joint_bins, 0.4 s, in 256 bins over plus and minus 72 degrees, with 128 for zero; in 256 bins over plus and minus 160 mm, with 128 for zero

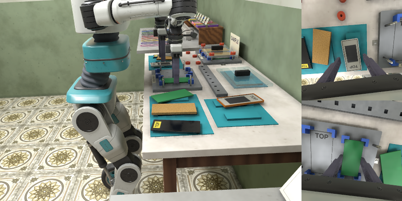R joints 96 19 -108 114 -91 74 93, 347 -38 29, 0 0 -100, 1 -100 0, 64. L joints 114 72 -125 138 -95 76 70, 298 276 52, 0 0 -100, 9 -100 0, 80. Torso joints 347. Base. Camera 247 -1225 437, -2 92 -40, 100 0 -5

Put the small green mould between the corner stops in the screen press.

127 128 128 128 127 128 128 153 128 128 128 128 128 128 128 160 128 128 128 128
